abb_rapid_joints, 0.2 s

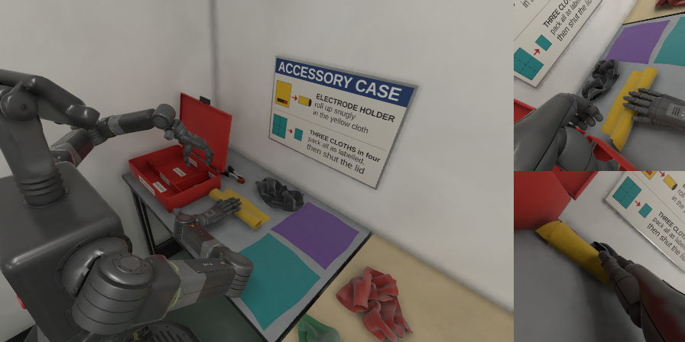R joints 54 6 -95 87 -20 -85 98, 510 69 776, 54 -2 -84, 84 -2 55, 30, tips 56 104 74, 26 144 97, 4 153 102, -18 145 97, -40 123 85. L joints 87 55 -69 111 79 -71 22, 486 184 1023, -1 0 -100, -83 56 1, 60, tips 15 -9 124, 21 -84 125, 4 -84 125, -13 -85 122, -28 -86 109. Torso joints 274. Base. Camera -5 -537 1559, 64 54 -55, 67 -74 5
T_ROB_R: MoveAbsJ [54.0,5.7,-94.6,87.1,-19.6,-85.1,97.7], vmax, fine, tool0;
T_ROB_R: g_MoveTo 29.5;
T_ROB_R: Set_thumb [55.5,104.0,74.3];
T_ROB_R: Set_index [26.3,143.9,96.7];
T_ROB_R: Set_middle [3.9,153.3,101.9];
T_ROB_R: Set_ring [-18.0,144.7,97.1];
T_ROB_R: Set_little [-39.9,122.9,85.1];
T_ROB_L: MoveAbsJ [86.7,55.3,-69.1,111.4,78.9,-71.5,21.6], vmax, fine, tool0;
T_ROB_L: g_MoveTo 59.6;
T_ROB_L: Set_thumb [14.7,-9.4,124.4];
T_ROB_L: Set_index [21.1,-83.8,125.3];
T_ROB_L: Set_middle [3.8,-84.2,125.2];
T_ROB_L: Set_ring [-12.8,-84.7,121.5];
T_ROB_L: Set_little [-27.9,-86.4,108.9];
Set_torso [273.8];
Set_base [0.0,0.0,0.0];

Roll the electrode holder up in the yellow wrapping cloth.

T_ROB_R: MoveAbsJ [54.3,5.3,-94.1,84.8,-19.3,-83.1,97.8], vmax, fine, tool0;
T_ROB_R: g_MoveTo 29.0;
T_ROB_R: Set_thumb [55.5,104.4,74.4];
T_ROB_R: Set_middle [4.0,152.7,102.7];
T_ROB_R: Set_ring [-18.1,144.8,97.1];
T_ROB_R: Set_little [-39.9,122.6,85.3];
T_ROB_L: Set_thumb [14.7,-9.8,124.4];
T_ROB_L: Set_index [21.1,-83.4,125.3];
T_ROB_L: Set_middle [3.8,-84.4,125.2];
T_ROB_L: Set_ring [-12.8,-84.8,121.5];
T_ROB_L: Set_little [-27.8,-86.0,108.9];
Set_base [0.2,0.0,0.0];
